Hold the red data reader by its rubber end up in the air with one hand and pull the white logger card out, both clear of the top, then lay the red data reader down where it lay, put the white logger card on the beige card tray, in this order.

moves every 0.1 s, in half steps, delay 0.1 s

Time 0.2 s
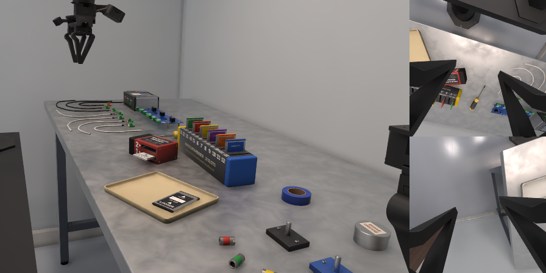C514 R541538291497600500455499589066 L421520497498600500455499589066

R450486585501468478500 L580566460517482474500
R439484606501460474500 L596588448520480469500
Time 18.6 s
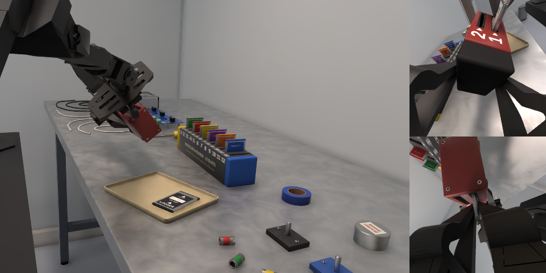C514 R460542469490551586433560457004 L459554484563532429429561464049

R477436495524480499500 L506446485487502475500
R477440495522478501500 L508448485485502476500
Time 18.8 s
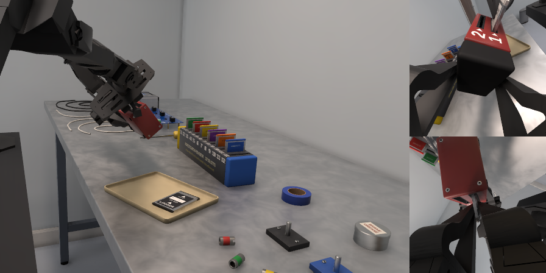C514 R460540469486547587436563456004 L459552483564527428432564463049

R477446493522476501500 L508454485485502476500
R475454491522470501500 L508460481482504472500
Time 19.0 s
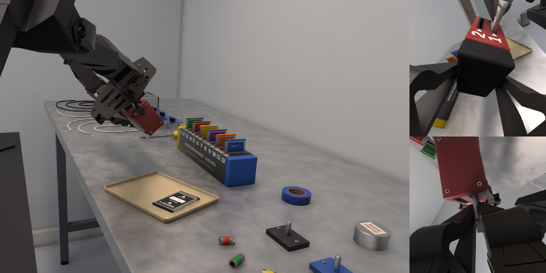C514 R460538469482543589439566456004 L459550483565522428436567462049

R467458490524464501500 L510462481480504468500
R442452491527462507500 L512462482480504472500
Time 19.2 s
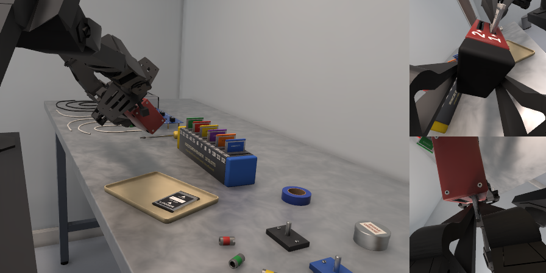C514 R461537468476539589443569455004 L459549483566516427440570461049

R416448492526460513500 L512462486485500480500
R396450493524462517500 L511468493
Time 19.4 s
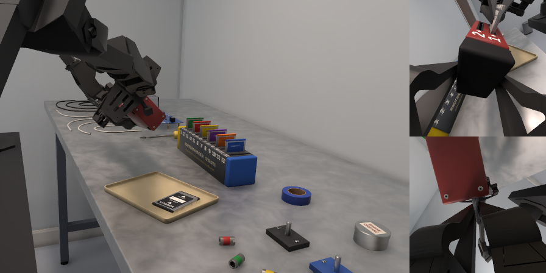C514 R460534467468533589447571455004 L460548481566509425444571459048

R380450493522460517500 L514474496
R378452493520462518500 L512476502495496495500
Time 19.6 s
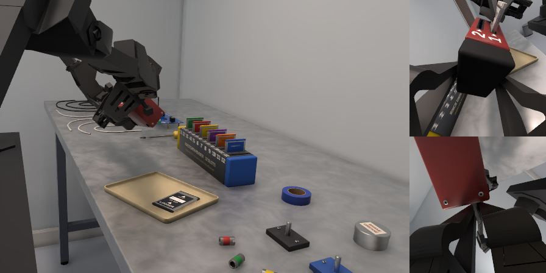C514 R458532467461526588447572455005 L460547480565507424445572459049

R386458492520462516500 L515476510
R392458491520462514500
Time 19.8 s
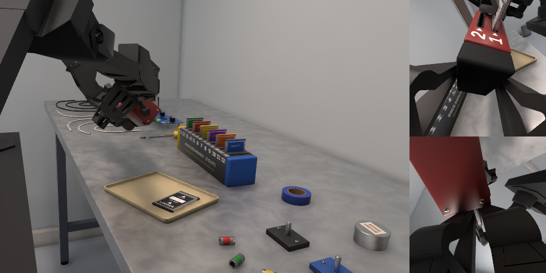C514 R456531467456521587446571455004 L460548479564507424444573459048

R392458491520464512500
R396460493513472506500
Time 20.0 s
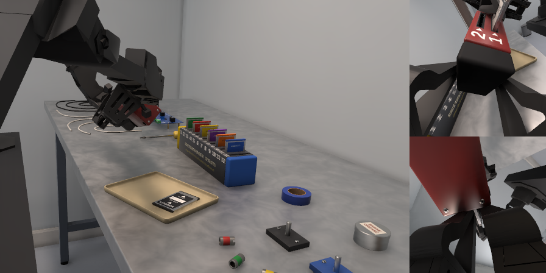C514 R456531466451517586446571455004 L460548479565507424444572459048

R403462496504484500500
R409462497497496494500 L514470514493494495500
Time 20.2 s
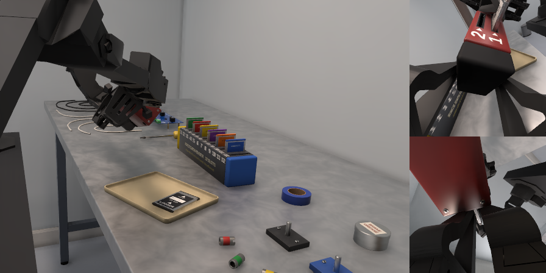C514 R456530466449515585446571455004 L460548479564507424444572459048

R415458498491504491500 L514468514
R423450495490510487500 L512464515
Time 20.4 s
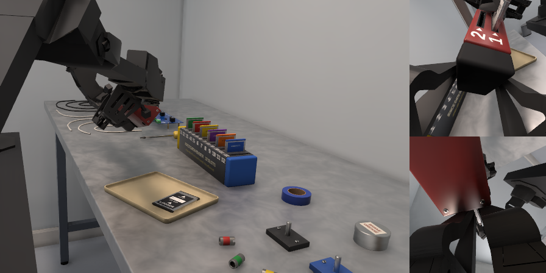C514 R455531466452518586445570455004 L460548479565507424444572460049

R429442493490512487500 L512462515493494493500
R424430489497506488500
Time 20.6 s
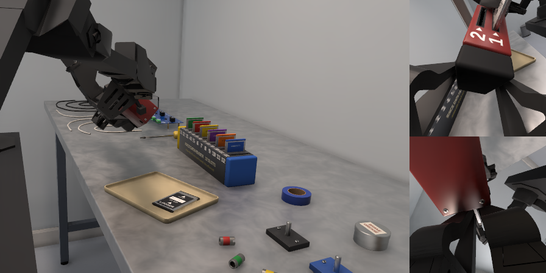C514 R454530467457523587445569454004 L459548478564507423444572460049

R416416486501500492500 L513464523
R409406485
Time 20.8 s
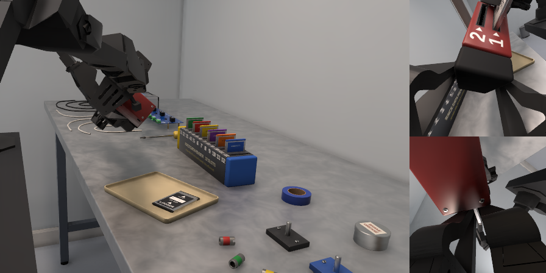C514 R452530467462528588444569454004 L459548477563506423443572460049

R405400486510492497500
R407400485
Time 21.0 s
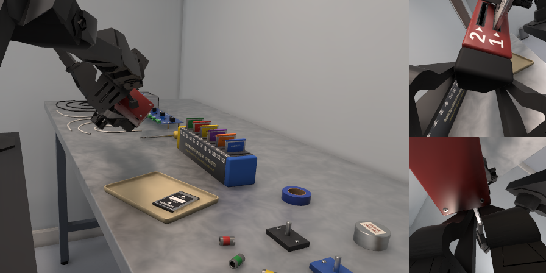C514 R452530466464531588444568453004 L459547477562506422443572460048

hold
hold
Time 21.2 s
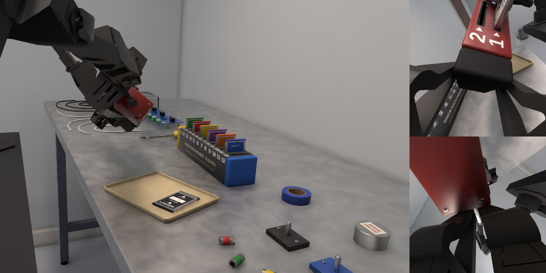C514 R451530466466532588444568453004 L459547476562505422443572460048

L518472534497488494500
R412404487 L518472532
R409412485514482502500 L515468524497492492500
R405420486515480504500 L514462514497494490500
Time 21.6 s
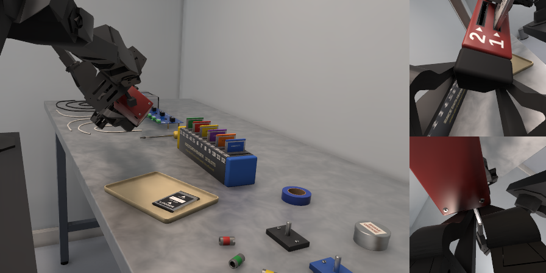C514 R451530466466533588444569453004 L459547476562505422443572460048

R402428486517476506500 L513458504497496490500
R402438486517474508500 L512454499497498488500
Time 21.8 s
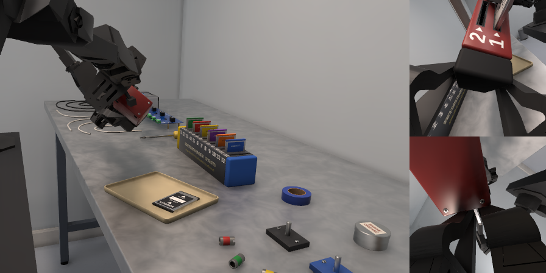C514 R451529466465532588445569453004 L458546476562505422443572460048

R400444486518470512500 L509454495497500488500
R400448486518468514500 L509454491
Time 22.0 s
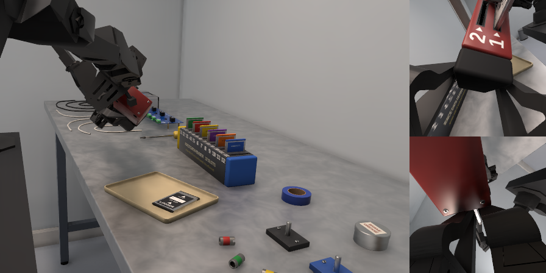C514 R450528466463529588445569454004 L458546476562505421443572460048

R402452488518468514500 L509456491
R404458488518468514500
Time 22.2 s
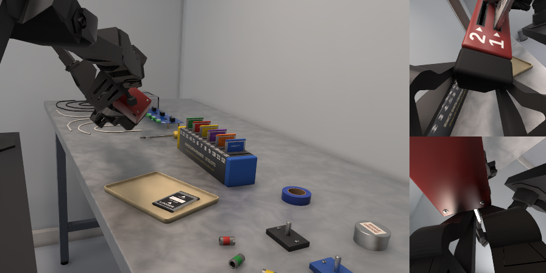C514 R450527465458525587445570454004 L458545475561504421444572460048

R404462490514472512500
hold
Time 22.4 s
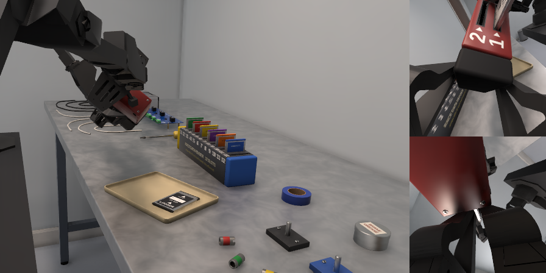C514 R450526465454521586446570454004 L458545475561504421444572460048

hold
R404466494
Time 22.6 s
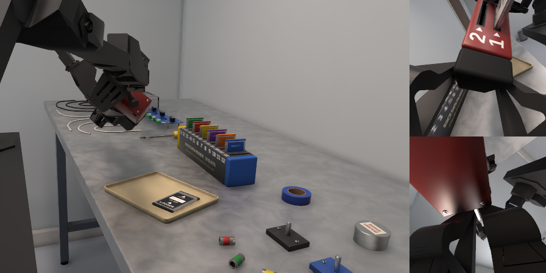C514 R450526465453520586445570454004 L458545475561504421444572460048

R408468493
R429474495502490504500 L510462497
R453482496500496500500 L508466497497500490500
R475488497496504497500 L508468497
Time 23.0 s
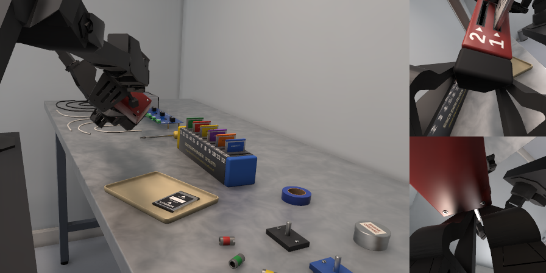C514 R450526465453520586445570454004 L458545475561504421444572460048

R493492495491510495518 L506468497497502490500
R499492494489514491500
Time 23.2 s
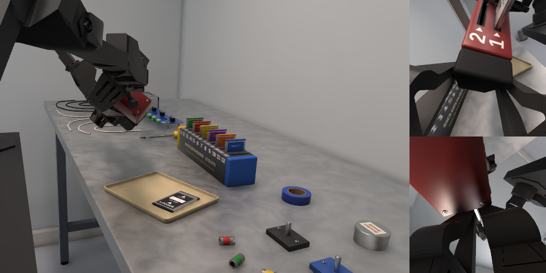C514 R449526465454521586445569454004 L458546475561504421444572460048

R505486495488518487500 L506470499497502492500
R512472501488524483500
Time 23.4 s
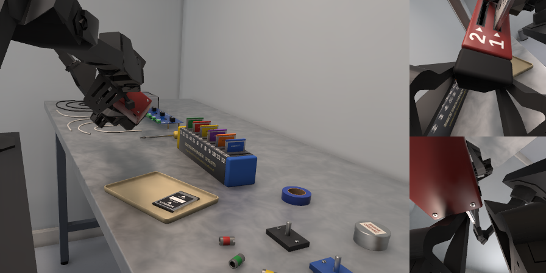C514 R448529465457526587444568452022 L458546475562504421444572460048

R509462505488528481500
R507458507491526479500
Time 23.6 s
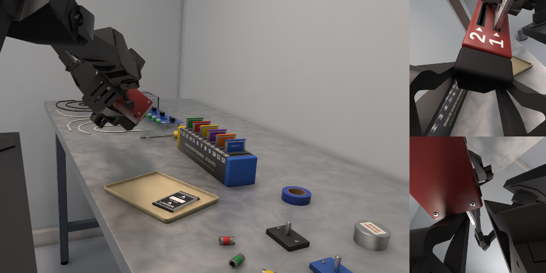C514 R449530465463532587443567452022 L458546475561504421444572460049

R505456509495522478500
R505456507498518480500
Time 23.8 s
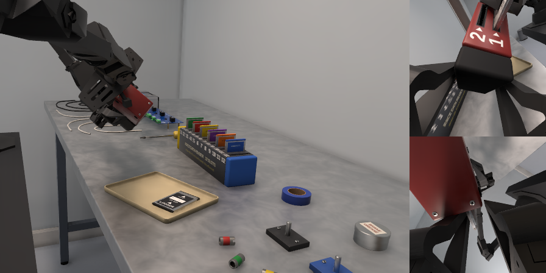C514 R450532466471539587442565452022 L458546475561504421443572460048

R505458507496518482500
R505470507492520481500 L508468497
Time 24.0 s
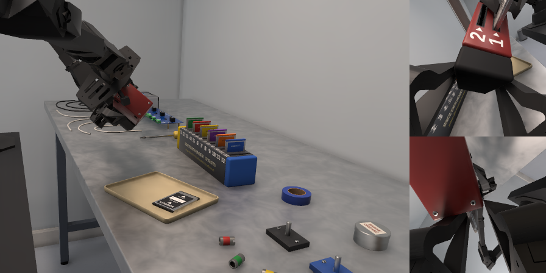C514 R451533466478544587442566452022 L458546475561504421443572460048

R505482509487522479500
R505492509487518479500
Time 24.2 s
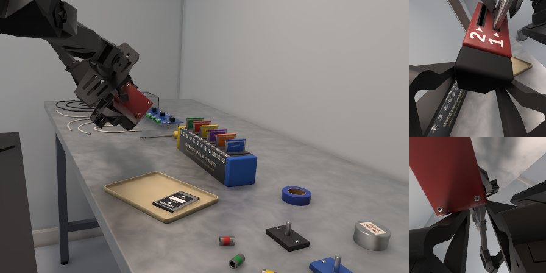C514 R452532466485548586441566453022 L458546475561504421443572460048

R507490509492514481478
R507480507
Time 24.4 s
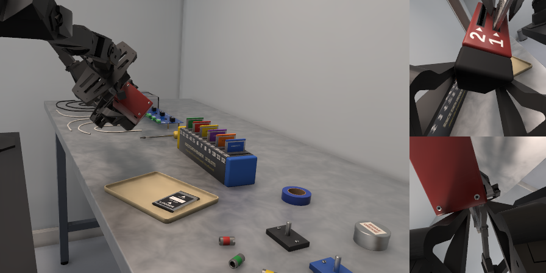C514 R452534467493554584441565453022 L458546475561504421443572460048

hold
hold
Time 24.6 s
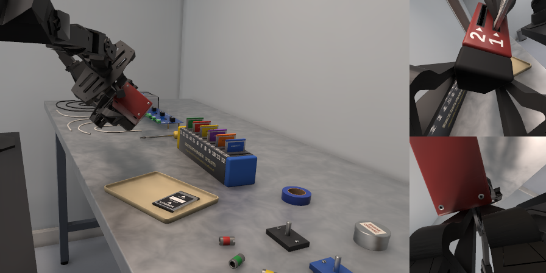C514 R453534467497556583442567453004 L458546475561504421443572460048

hold
hold
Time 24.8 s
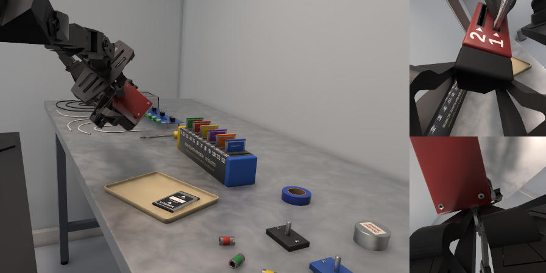C514 R453534467498556583443568453004 L458546475561504421443572460048

R480484502504496503500 L506478497497500494500
R460486499507488509500 L503486496498500496500
R437476498514480512500 L503490494
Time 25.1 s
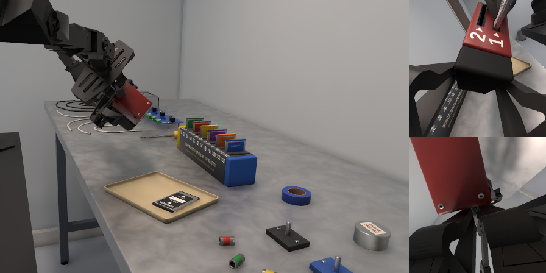C514 R453534467498556583443568453004 L458546475561504421443572460048

R417462496518476516500 L503490492498500498500
R406450493520474518500
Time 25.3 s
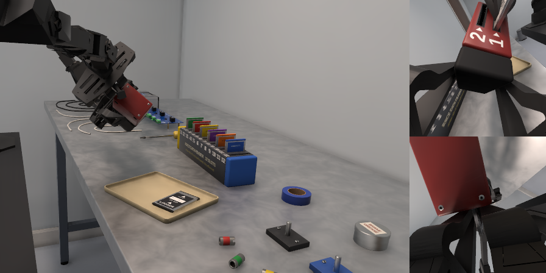C514 R453535467495555583443567452004 L458547475561505421443572461048

R400440492522472517500 L505478489
R402440492523470519500
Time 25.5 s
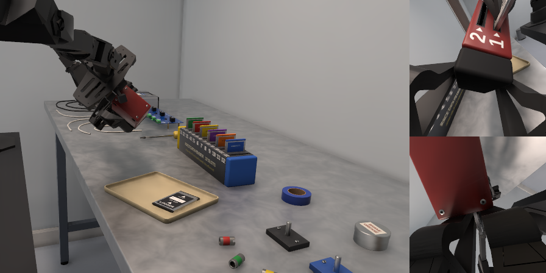C514 R452535467489552585443567452004 L458548475560506421442572461048

R402440490523470519500
R406442490521470520500
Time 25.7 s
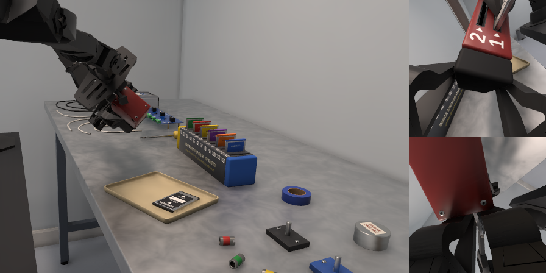C514 R451535467484548586444567452004 L458548474560506420442572461048

R418448488518472518500
R426452487514478514500 L511474507495496495500
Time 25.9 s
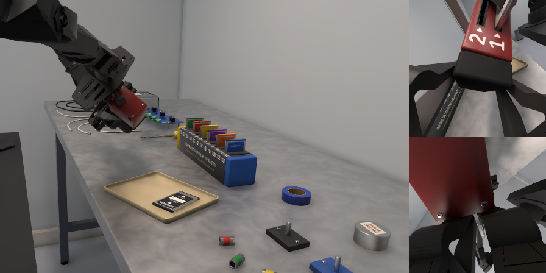C514 R448533467477543587444568452004 L457548473559506420441572462049

hold
hold
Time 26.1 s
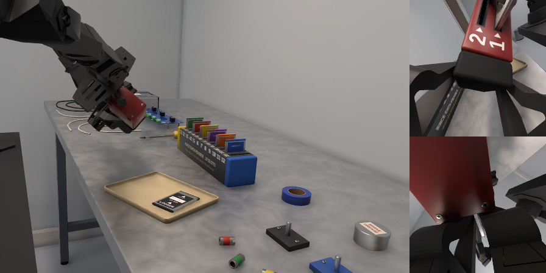C514 R447532467472539588444568452004 L457548473559506420441572462048

hold
R441460497502494500500 L509482507496496497500
